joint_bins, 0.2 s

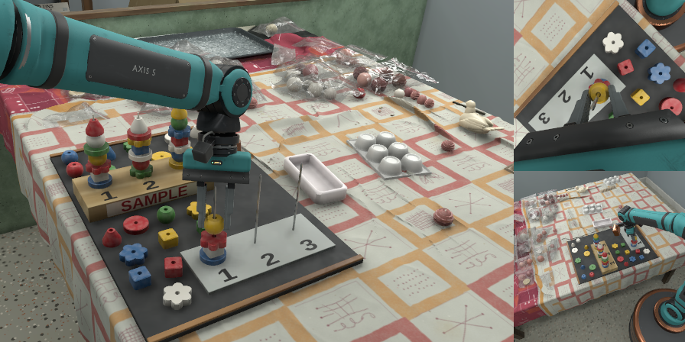R joints -29 1 113 -13 82 -37, 539 205 95, -11 -32 -94, -94 34 0, 32. Camera 337 -487 636, 31 80 -52, 94 -33 7

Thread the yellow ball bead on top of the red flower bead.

128 128 129 128 127 128 98
